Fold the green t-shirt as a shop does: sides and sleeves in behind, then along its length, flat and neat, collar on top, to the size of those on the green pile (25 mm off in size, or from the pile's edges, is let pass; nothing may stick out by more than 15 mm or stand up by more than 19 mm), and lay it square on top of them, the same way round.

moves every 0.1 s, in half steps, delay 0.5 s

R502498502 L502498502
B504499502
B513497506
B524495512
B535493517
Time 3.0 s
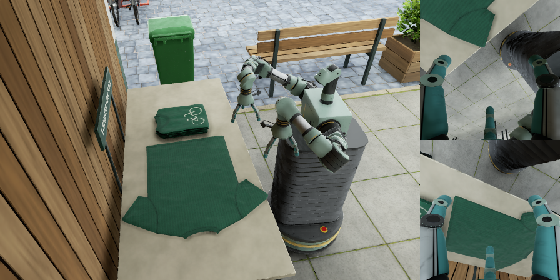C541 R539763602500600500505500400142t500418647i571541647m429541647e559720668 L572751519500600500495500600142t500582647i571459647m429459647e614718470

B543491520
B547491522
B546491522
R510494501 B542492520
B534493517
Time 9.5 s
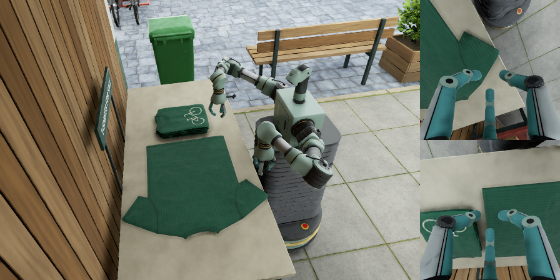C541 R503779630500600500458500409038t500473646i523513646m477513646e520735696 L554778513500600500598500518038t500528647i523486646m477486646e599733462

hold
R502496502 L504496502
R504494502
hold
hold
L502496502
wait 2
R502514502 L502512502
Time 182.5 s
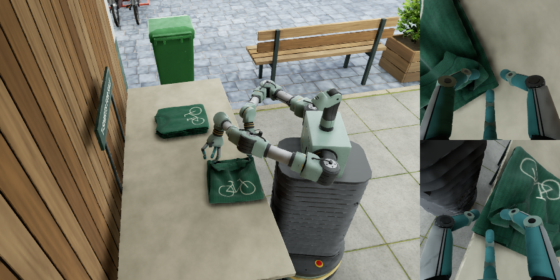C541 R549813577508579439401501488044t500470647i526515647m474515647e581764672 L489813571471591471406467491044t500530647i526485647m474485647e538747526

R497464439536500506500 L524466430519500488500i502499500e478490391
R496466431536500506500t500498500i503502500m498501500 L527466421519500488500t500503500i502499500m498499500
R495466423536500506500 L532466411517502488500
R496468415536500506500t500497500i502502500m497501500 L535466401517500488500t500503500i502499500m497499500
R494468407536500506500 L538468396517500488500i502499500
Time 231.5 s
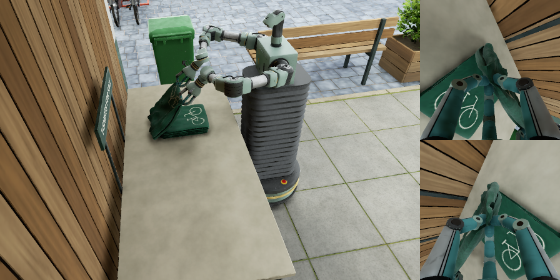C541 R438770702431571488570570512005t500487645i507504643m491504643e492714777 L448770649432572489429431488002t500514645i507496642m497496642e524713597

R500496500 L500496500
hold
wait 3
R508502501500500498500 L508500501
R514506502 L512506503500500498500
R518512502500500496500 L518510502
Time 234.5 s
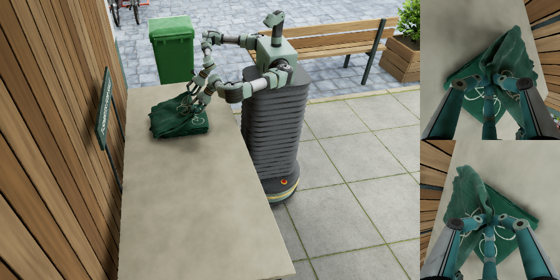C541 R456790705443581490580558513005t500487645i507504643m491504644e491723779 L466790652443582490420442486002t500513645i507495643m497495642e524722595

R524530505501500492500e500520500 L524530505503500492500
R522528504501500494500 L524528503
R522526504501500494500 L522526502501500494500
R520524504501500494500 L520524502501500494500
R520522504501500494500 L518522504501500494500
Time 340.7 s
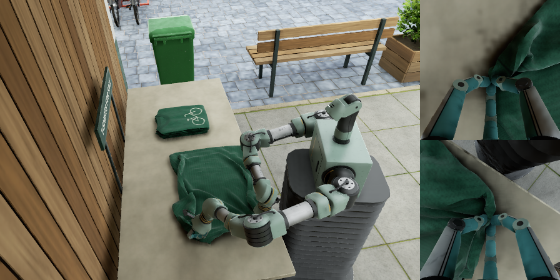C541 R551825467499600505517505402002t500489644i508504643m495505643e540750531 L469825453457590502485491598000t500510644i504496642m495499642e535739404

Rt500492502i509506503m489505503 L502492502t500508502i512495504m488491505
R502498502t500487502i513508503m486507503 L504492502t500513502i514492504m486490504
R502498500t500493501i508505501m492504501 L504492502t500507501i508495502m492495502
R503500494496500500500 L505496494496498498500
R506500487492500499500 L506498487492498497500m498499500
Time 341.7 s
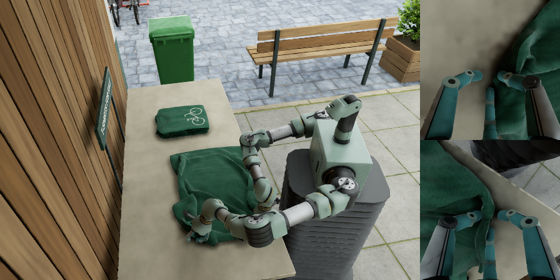C541 R551826465501600500517500401034t500475647i522513647m479512646e540753533 L469824451458591501485492599033t500524647i521488647m479488647e535738403

R507496475488500499500 L507498475491498495500
R507496477488500499500 L507498475491498495500
R507494477488500499500 L507498477491498495500
R506494483490500499500t500501499 L506498483
R503496490 L505496491496498498500
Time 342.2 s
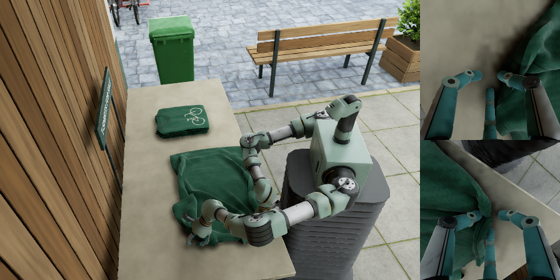C541 R552826460502600491517491402035t500474647i522513647m478512646e541756533 L470824446461592494484499599033t500525647i521487647m479487647e535737403

hold
Rt500501500 L502496500
hold
hold
Rt500501500
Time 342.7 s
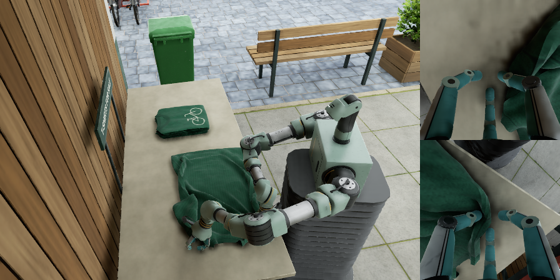C541 R553825455503599484516484403035t500474646i522513647m478512646e542759533 L471825441464592489482505598033t500525647i521487647m479487647e535736403

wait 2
R502484504m499500500 L504486502t500501500i501500500m499500500
R502470504t500499500i501500500m499501500 L504476502t500502500
R501454506t500498500 L502464502
R501446508t500497500i502501500m498501500 L502458504i501499500m499499500
R501440510500498500500t500497500 L502452504t500501500
R501438512t500496500i504502500m496502500 L501448506t500503500i503498500m497498500
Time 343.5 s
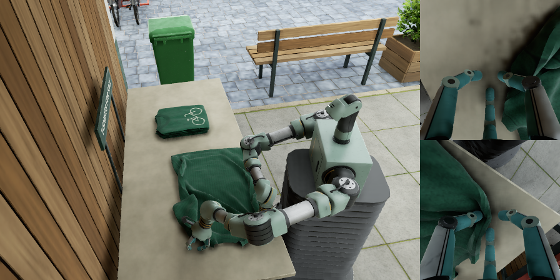C541 R553825455503599483516483403034t500475646i522513647m478513646e542759534 L471825440464593488482505598033t500525647i521487647m479487647e535735403

R500434514502494502500i503502500 L503446506502498500500
R500430518504490502500t500496500i504502500m496502500 L503442506504494500500t500503500i503499500m497498500
R498428520504488504500t500496500i503502500m496502500 L503438506506490501500t500504500i504498500m496498500
R497424524506486505500t500496500i503502500m496502500 L501434508508488501500t500503500
R495422530506486505500t500495500i504503500m496503500 L503432510508486501500t500505500i505497500m495497500
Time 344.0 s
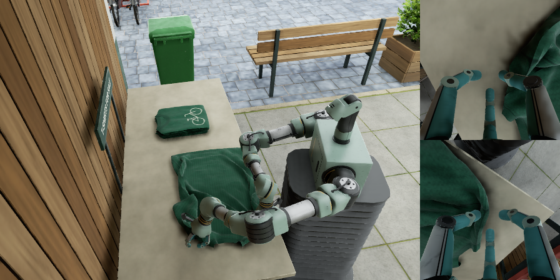C541 R553817456503599483517483403039t500472646i524514647m476514646e540754535 L471818441464593488482505598037t500527647i523487647m477487647e536732402

R494420534506484505500i504502500m497502500 L505430513508486501500t500503500i503498500m497498500
R492418537506484505500t500495500i505503500m495503500 L504428515510486501500t500506500i505497500m495497500
R489418541506484505500 L504426517510486501500t500503500i502498500m498499500
R489416547506484505500t500494500i505503500m495503500 L506426517510484501500t500507500i506497500m494497500
R488416551506482505500t500496500 L506426519510484501500t500503500i503498500m497498500
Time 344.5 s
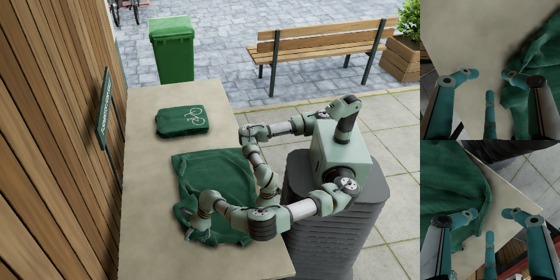C541 R552803459502599485524485404051t500466646i529517647m471517646e539744536 L471807442464593490477502597048t500532647i528484647m472484647e537726401

R486418555506482505500t500494500i506503500m494503500 L508424521510484501500t500507500i507496500m493496500e505464509
R483418558506482505500i504502500m496502500 L507424523510484503500t500502500i503498500m497498500e507462509
R483422562506484505500t500493500i506503500m494503500 L509424523510484503500t500508500i507496500m493496500
R482422566505484507500t500496500i503502500m497502500 L509426523510484501500t500503500i503499500m497498500
R482426568505484507500t500494500i506504500m494503500 L509428525510484501500t500508500i507496500m493496500
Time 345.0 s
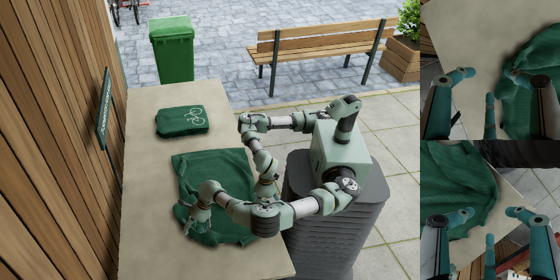C541 R550787467500599489534490407066t500459646i535520647m465520646e538730541 L471794445465593492467495594062t500540647i534481647m466481647e539719400

R480428570506484505500t500497500i503502500m497502500 L509428525510484501500t500503500i503498500m497498500
R480434572506484505500t500494500i506503500m494503500 L509432527510486501500t500507500i507496500m493496500
R478436572506484505500t500497500i503502500m497502500 L509434527510486501500t500504499i503498499m497498499
R480440572506486505500t500494500i505503500m494503500 L509438527508486501500t500507499i506496499m494497499
R480444572506486505500t500497500m497502500 L511438527508486503500t500504500i504498500
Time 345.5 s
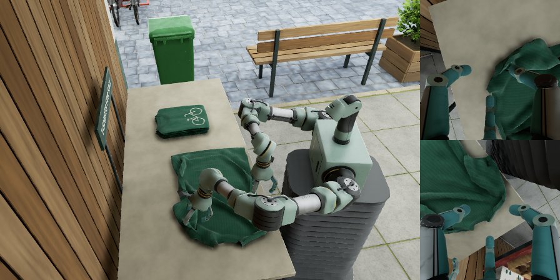C541 R546772479498600493545495411080t500451646i542524647m459524646e540717551 L472779449464593495457489590077t500547647i540477647m460477647e540711401

R480448570504488504500t500495500i505503500m495503500 L511442525508488503500t500506500i505497500m495497500
R480454568504488504500i503502500m497502500 L509446523508488503500t500502500i503499500m497498500
R481458564504488504500t500495500i504502500m496503500 L509452523508490501500t500504500i504498500m496497500
R483462562504490502500t500497500m498502500 L509456523506490501500m498498500
R484466557504490502500t500496500i503502500m497502500 L510458521506492501500t500504500i504498500m496498500
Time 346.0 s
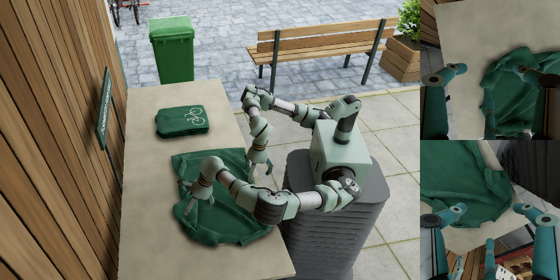C541 R541760492495600496555499416095t500444647i548528647m452528647e544706564 L473767454464593497449482584094t500556646i548472647m452473646e542705403

R486470551504492502500t500498500 L508464519504492500500
R492478535 L507474513m498499500
hold
hold
hold
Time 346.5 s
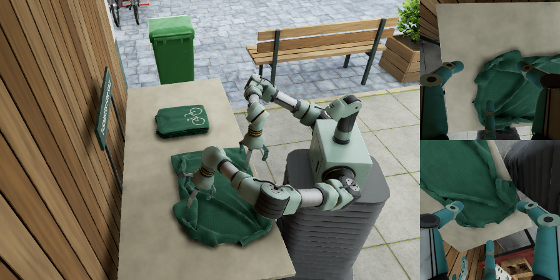C541 R537752505493600498561502421107t500438647i553530647m447531647e550699575 L475757458463593499443478579106t500561647i553470647m447469646e543700405

R502498502
hold
hold
B498495502
B493487506
B489477510
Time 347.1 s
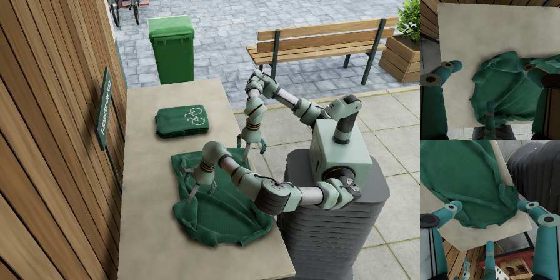C541 R535749511492600499563504423110t500437647i554531647m446532647e553697580 L475754460463593500441477577110t500563646i555469647m445468647e543698406

B485468514
B481460518
B477453521
B474447523
B473442525
B472440527
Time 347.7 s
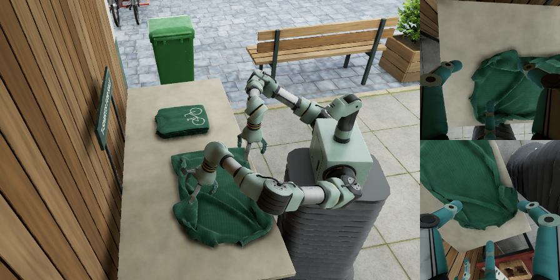C541 R537749513492600499565504424110t500437647i554531647m446532647e555697584 L478754461463593499439476576110t500563646i555469647m445468647e548698410

B471438528
B471438527
R502498500 B472440526
B474444525
B476448523
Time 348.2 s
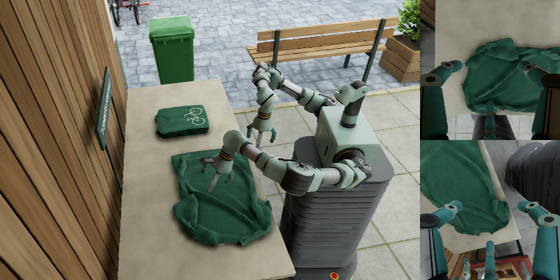C541 R551748531492600498571504429110t500437647i554531647m446532647e562697602 L497754475463593496434476571110t500563646i555469647m445468647e569698428

B478454520
B481462517
B486470514
B490479510
B494488505
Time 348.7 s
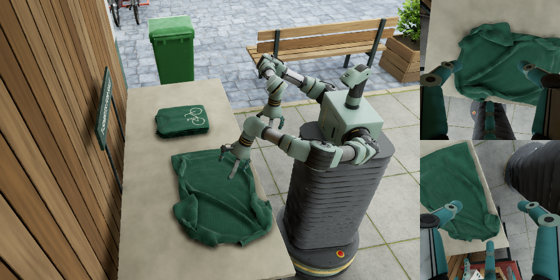C541 R565748555492600497577504437110t500437647i554531647m446532647e569697625 L517753493463593492427477564110t500563646i555469647m445468647e593698453

L501500494
hold
hold
hold
hold
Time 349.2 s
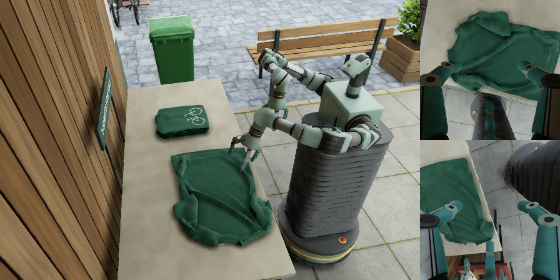C541 R572748569492600496581504441110t500437647i554531647m446532647e572697639 L528753505464593490423477559110t500563646i555469647m445468647e606698469

hold
hold
hold
hold
hold
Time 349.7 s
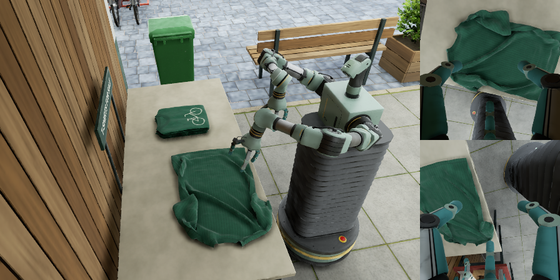C541 R572749568493600497581504442110t500437647i554531647m446532647e572697640 L528754504464593490423477559110t500563646i555469647m445468647e607698470

hold
hold
R504502502 L504500502
R502514502e498518500 L502512502e496520504
R502532502e498536500 L502532500e494538503
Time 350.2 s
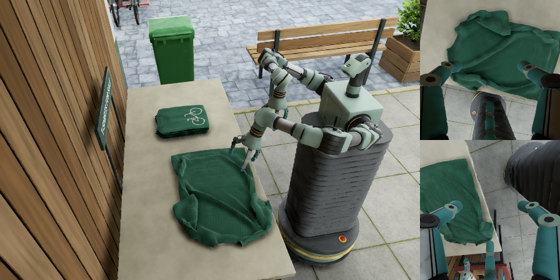C541 R573749569492600497581504442110t500437647i554531647m446532647e572697640 L528754505464593490423477559110t500563646i555469647m445468647e607698470

R502550502e498554500 L502552500e494554503
R502562502e496564500 L502562500e494564501
R502562502e496564500 L502560502e494564503
R502558502e498562500 L502556502e494562503
R504552500e500558498 L504550502e496558504
R504540500e502550498 L504540502e497552506
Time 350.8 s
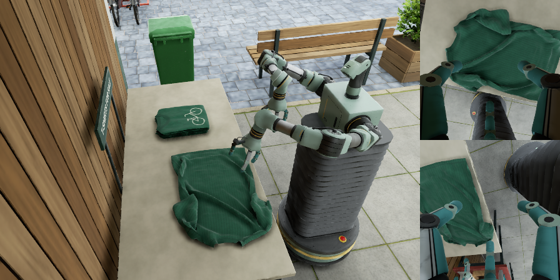C541 R573752569492600497581504442110t500437647i554531647m446532647e572699640 L528757505464593490423477559110t500563646i555469647m445468647e607700470

hold
hold
hold
hold
hold
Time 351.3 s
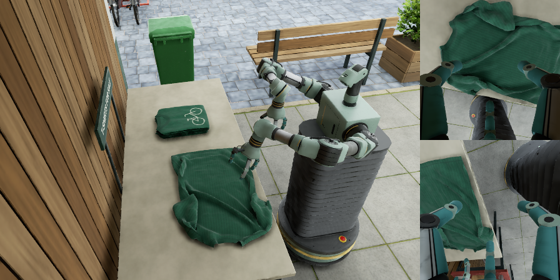C541 R573764569493600497581504442110t500437647i554531647m446532647e572710641 L528769505464593490423477559110t500563646i555469647m445468647e607711470

R494500513500496500500t500501500 L506500503502496498500i499500500m501500500
R487500525500494500500t500502500 L508498503502492498500t500498500i500499500
R480500536500490500500i499499500m501499500 L512498503504488496500t500494500i495502500m505503500
R475502541500488498500t500502500i498499500m502498500 L516498504504484496500t500497500i498501500m502502500
R473504547502486498500t500505500i494496500m507496500 L518500504505482494500t500495501i492505501m508505501
R470506549502486498500t500502500i498499500m503498500 L520502504507480495500t500500501i499501500m501501500
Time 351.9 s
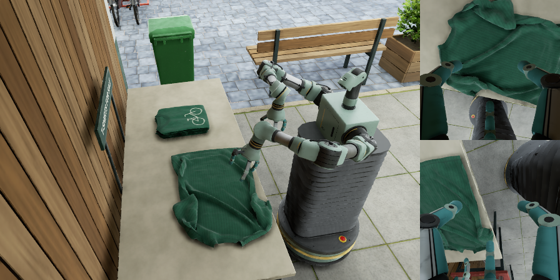C541 R573766569492600497581504442110t500437647i554531647m446532647e572714640 L528771505464593490423476559110t500563646i555469647m445468647e607715470

R468508551502484498500t500505500i493496500m507496500 L520504504507480495500t500499500i495503500m506503500
R466508553502482498500t500512500i485491499m515491499 L520504504507478495500t500492499i489507499m512507499
R466512554502482498500t500499500i499499500m502499500 L522506502507478493500t500500499i499501500m502501500
R465514556502480500500t500505500i493496500m507496500 L524510503509476493500t500494500i492504500m507504500
R465518556502480498500t500496500i506504500m493504500 L526512503509476493500t500502500i505497500m494497500
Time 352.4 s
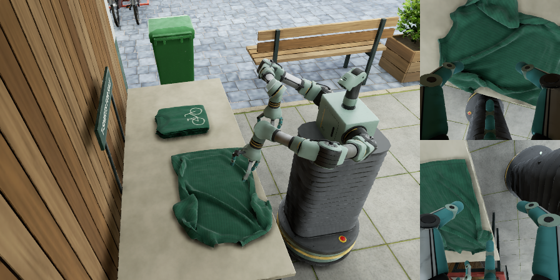C541 R569766575493600497585504447104t500440647i552530647m448530647e573715647 L530771505467594490418477552102t500559647i551470647m449471647e607715470

R465520556502478498500t500501500i502502500m497502500 L526514503509474493500t500499500i502499500m497498500
R466522554502478498500 L528516501509472491500
R466524553502478498500t500502500i499500500m501500500 L528518501509472491500t500497500i499500500m501500500
R466528549502478498500t500504500i495496500m506497500 L528520501511470491500t500496500i495503499m506504499
R467530545502476498500t500503500i498498500m503498500 L530522501511470491500i498501500m503502500
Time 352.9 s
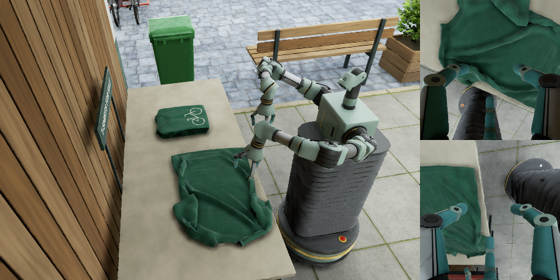C541 R562769585495600497590503457087t500446647i544525647m457525647e574717656 L534773505472596490410478538087t500555646i544475647m457475647e607715470

R469534541502476498500t500506499i493496499m507496499 L530524499511470491500t500494499i493504499m507504499
R470534537502476498500t500513498i485491497m515491497 L532526500509470491500t500487499i485508498m514508498
R472536531502476498500t500502500i497499500m503498500 L532526498509470491500t500498500i497502500m503502500
R475536525502476498500t500507500i493496500m506496500 L532528500511470491500t500493500i493504499m507504500
R480538518502476498500t500497501i506503501m494504501 L532530500511470491500t500503501i505497501m494497501
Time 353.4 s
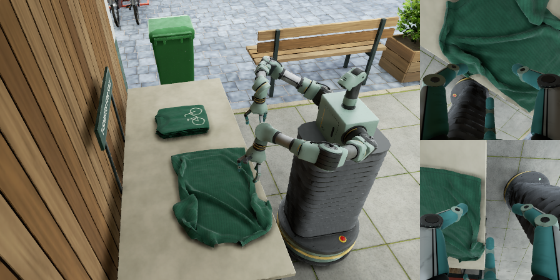C541 R555773596497600498596502471087t500448647i544526647m456526647e576720664 L539776506479597492404481520086t500552647i544474647m456475647e608717468

R483538512502476498500t500501501i502501501m497502501 L532530498511468491500t500500501i502499501m497498501
R485540506500478498500t500499500i503502500 L532530498509470493500
R486540502500482500500t500503500i498499500m501499500 L530534497507470493500t500499500i499501500m501500500
R488544499500484500500t500505499i493496499m507496499 L531538495505470494500t500495499i494504499m507504499
R490548499500488500500t500503500i497498500m503498500 L531542495503470494500t500496500i497502500m503502500
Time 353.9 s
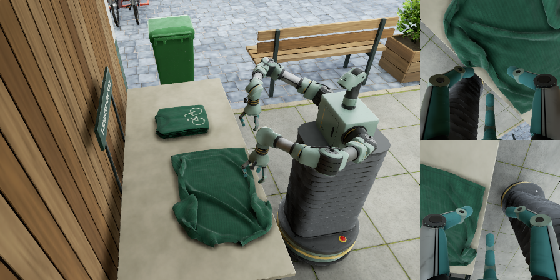C541 R549781603499600499599501488067t500456646i535520646m466520646e576724668 L545782506487599495401487498066t500543646i535480646m466480646e608720465

R492550497500488500500t500505499i494496499m506496499 L531546493503472494500t500494499i494504499m506504499
R492552497500490500500t500513497i486492496m514492496 L531548491501472494500t500489498i487507497m512507497
R492552497500490502500t500501500i498499500m502499500 L529550491501474494500t500498500i497501500m503501500
R494552497500490502500t500506499i491495498m508495498 L529550491500476496500i502499501m499499501
R494552499500490502500t500497502i505503502m495503502 L527550491502476496500t500503501m495497502
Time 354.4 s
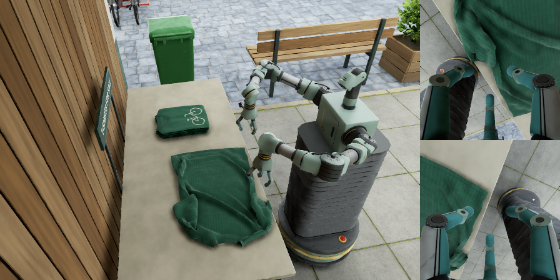C541 R545789604500600500600500502065t500459646i535520646m465520646e575728668 L551789505492600499403492477066t500542647i535480647m465479646e610725461

R496550498500490500500t500501502i503502502m498501502 L525548491502478496500t500500501i502499501m498499501
R498546498500492500500t500499501 L523546491502480496500t500499500
R498544498500492500500i501501501 L523544493502482496500
R498540500500494500500t500501500i499500500m501500500 L521540492500482496500t500496499i495503499m505503499
R500536500500494500500 L519534494500484496500t500499500i499500500m500501500
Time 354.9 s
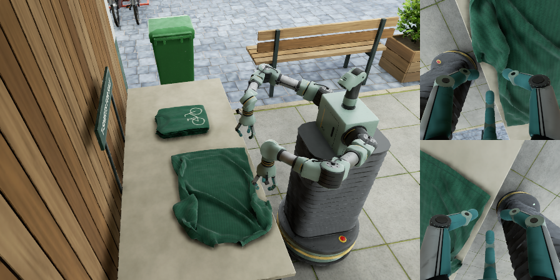C541 R543799603500600500600500509046t500467645i526515645m474515645e573734667 L556798504497600499409496459050t500535646i528484646m472484646e611731458

R500524500 L515522496
Lm498499500
hold
hold
L502498500
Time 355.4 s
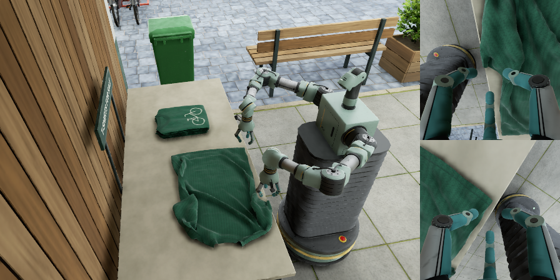C541 R542809603500600500599500515049t500467646i528516647m472516647e571740667 L561808502499600500415499447052t500534646i529483647m471483647e612737455

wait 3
R502498500
R502498498 L500498500
hold
hold
L502498500
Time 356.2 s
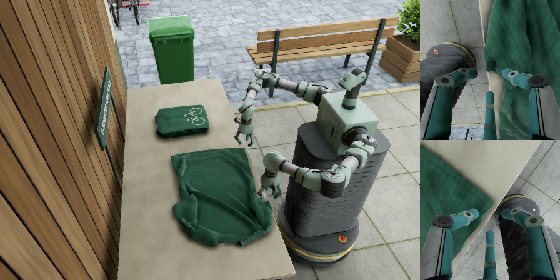C541 R542813603500600500599500517048t500468647i528516647m472516647e571742666 L562811501501600500418500443052t500534646i529483647m470483646e613739454

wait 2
R502502500 L502504500
R502508500 L502510500
R500516500 L502518498500500502500
R500520500500500502500 L502522498
R502526498 L502526498
R502528498 L502530498
R502530498 L500532498
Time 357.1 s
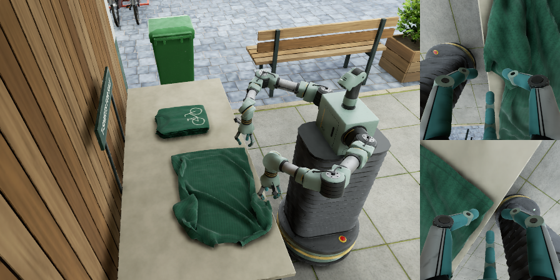C541 R542813602500600500599500517048t500468647i528516647m472516647e571742666 L562812501500600500418500443052t500534646i529483647m470483646e613739454

R500530498500500502500 L500534498
R502532498 L500534498
R502532498 L500532498500500502500
R502528498 L500530498
R502526500 L502528498498500502500
